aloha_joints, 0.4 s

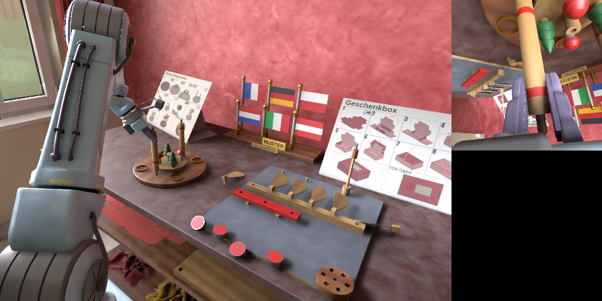R joints -35 38 20 91 -75 75 -84, 516 348 159, 45 -33 -83, 59 81 0, 18. Torso joints 451. Base. Camera -16 -336 500, 74 54 -41, 60 -80 3
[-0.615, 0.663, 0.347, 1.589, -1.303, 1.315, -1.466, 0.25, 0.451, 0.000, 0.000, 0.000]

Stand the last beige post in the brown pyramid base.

[-0.604, 0.684, 0.364, 1.604, -1.327, 1.299, -1.425, 0.01, 0.451, 0.000, 0.000, 0.000]
